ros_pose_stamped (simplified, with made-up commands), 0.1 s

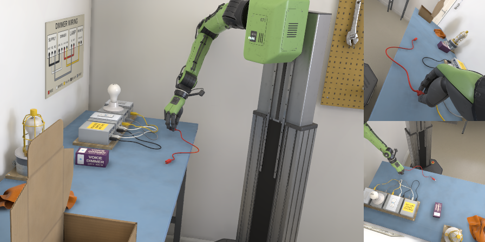R 189 -368 46, -5 -11 -99, 94 32 -8, 7, tips 16 35 125, 24 57 126, 6 56 125, -10 43 55. Base. Camera 1468 1175 701, -62 -72 -30, -77 63 9
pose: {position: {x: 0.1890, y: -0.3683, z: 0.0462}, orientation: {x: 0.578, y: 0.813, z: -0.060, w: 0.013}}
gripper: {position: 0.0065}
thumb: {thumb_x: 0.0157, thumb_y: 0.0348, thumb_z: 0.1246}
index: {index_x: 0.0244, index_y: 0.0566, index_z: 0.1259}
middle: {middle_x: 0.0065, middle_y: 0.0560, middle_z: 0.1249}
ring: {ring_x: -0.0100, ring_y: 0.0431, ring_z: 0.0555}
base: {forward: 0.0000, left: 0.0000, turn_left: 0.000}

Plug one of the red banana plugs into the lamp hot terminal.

pose: {position: {x: 0.1877, y: -0.3683, z: 0.0462}, orientation: {x: 0.579, y: 0.813, z: -0.061, w: 0.012}}
gripper: {position: 0.0000}
thumb: {thumb_x: 0.0155, thumb_y: 0.0558, thumb_z: 0.1167}
index: {index_x: 0.0228, index_y: 0.0484, index_z: 0.1229}
middle: {middle_x: 0.0054, middle_y: 0.0445, middle_z: 0.1186}
ring: {ring_x: -0.0099, ring_y: 0.0427, ring_z: 0.0556}
base: {forward: 0.0001, left: 0.0000, turn_left: 0.000}
